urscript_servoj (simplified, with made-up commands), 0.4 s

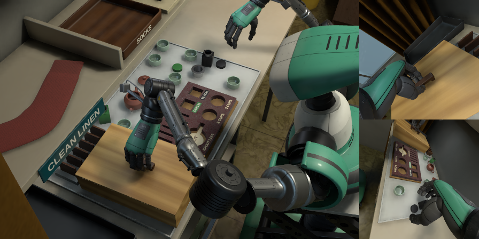R joints 28 72 31 121 109 -99 -20, 411 -323 958, 1 -1 -100, 57 82 0, 62, tips 15 9 124, 21 85 126, 4 85 125, -12 86 122, -28 88 109. L joints 150 43 -119 102 91 -111 126, 543 269 935, -3 0 -100, -15 -99 0, 11, tips 16 -34 124, 21 -60 126, 4 -60 125, -12 -58 122, -28 -57 109. Torso joints 103. Base. Camera 202 840 1866, 24 -61 -76, -93 -36 0
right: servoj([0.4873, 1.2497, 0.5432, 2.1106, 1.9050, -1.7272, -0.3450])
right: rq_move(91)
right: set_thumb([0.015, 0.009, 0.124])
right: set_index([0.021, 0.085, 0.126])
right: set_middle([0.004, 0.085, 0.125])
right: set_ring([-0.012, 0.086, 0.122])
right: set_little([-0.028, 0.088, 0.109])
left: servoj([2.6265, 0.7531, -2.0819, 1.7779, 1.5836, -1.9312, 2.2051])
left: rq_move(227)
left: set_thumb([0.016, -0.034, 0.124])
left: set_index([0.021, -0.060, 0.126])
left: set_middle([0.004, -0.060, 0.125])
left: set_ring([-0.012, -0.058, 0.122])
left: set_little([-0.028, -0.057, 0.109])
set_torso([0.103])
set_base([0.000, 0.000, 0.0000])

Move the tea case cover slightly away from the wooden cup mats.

right: servoj([0.4859, 1.2471, 0.5455, 2.1113, 1.9037, -1.7293, -0.3453])
right: set_little([-0.028, 0.088, 0.110])
left: servoj([2.6253, 0.7978, -2.0851, 1.8626, 1.5698, -1.9262, 2.2590])
left: rq_move(255)
left: set_thumb([0.016, -0.050, 0.118])
left: set_index([0.020, -0.049, 0.122])
left: set_middle([0.004, -0.055, 0.123])
left: set_ring([-0.012, -0.056, 0.121])
set_base([0.000, 0.000, 0.0001])
